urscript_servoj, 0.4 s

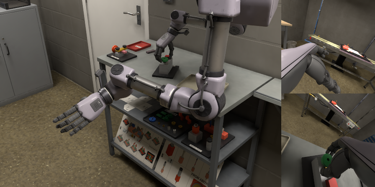R joints 4 31 91 61 -75 -58, 450 -377 101, -1 -2 -100, 56 83 -2, 48, tips 15 15 125, 23 78 125, 5 78 125, -11 40 66, -27 38 59. L joints -6 9 107 126 66 -47, 492 391 176, 81 27 -51, 24 -96 -12, 96, tips 15 12 123, 26 -105 124, 5 -106 125, -16 -106 122, -40 -102 103. Torso joints 647. Base. Camera -154 1020 734, 42 -76 -49, -89 -46 -4
servoj([0.0761, 0.5401, 1.5844, 1.0613, -1.3054, -1.0178]) # right
rq_move(127) # right
set_thumb([0.015, 0.015, 0.125]) # right
set_index([0.023, 0.078, 0.125]) # right
set_middle([0.005, 0.078, 0.125]) # right
set_ring([-0.011, 0.040, 0.066]) # right
set_little([-0.027, 0.038, 0.059]) # right
servoj([-0.1113, 0.1568, 1.8707, 2.1996, 1.1597, -0.8250]) # left
rq_move(0) # left
set_thumb([0.015, 0.012, 0.123]) # left
set_index([0.026, -0.105, 0.124]) # left
set_middle([0.005, -0.106, 0.125]) # left
set_ring([-0.016, -0.106, 0.122]) # left
set_little([-0.040, -0.102, 0.103]) # left
set_torso([0.647])
set_base([0.000, 0.000, 0.0000])

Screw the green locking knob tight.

servoj([0.2983, 0.4819, 1.3325, 1.1055, -1.6886, -1.5765]) # right
rq_move(126) # right
set_index([0.024, 0.079, 0.125]) # right
set_middle([0.005, 0.079, 0.125]) # right
servoj([-0.1130, 0.1569, 1.8716, 2.2004, 1.1597, -0.8250]) # left
set_base([0.000, 0.000, -0.0002])
